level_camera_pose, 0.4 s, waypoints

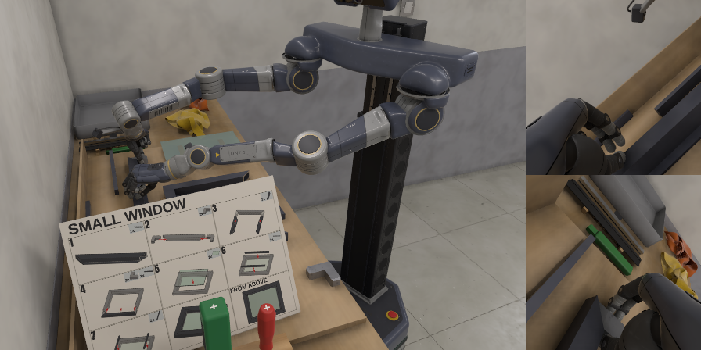R -431 711 1299, 18 98 4, -34 2 94, 20, tips 15 28 124, 23 64 126, 6 63 126, -10 43 56, -22 42 51. L -376 685 1036, -50 86 -3, 86 50 6, 3, tips 15 -38 124, 24 -57 125, 6 -57 125, -10 -41 66, -21 -39 59. Base. Camera 749, 0 51 86, 100 1 0
R392678575518598504466502594020t500500500i500500500m500500500r500500500l500500500 L406671509450586497586550506003t500500500i500500500m500500500r500500500l500500500 B500500500

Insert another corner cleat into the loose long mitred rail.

R392678574518598504466503594038t500491500i500512500m500512499r500499503l500499502 L406673509450587496587550506018t501515503i500500499m500500499
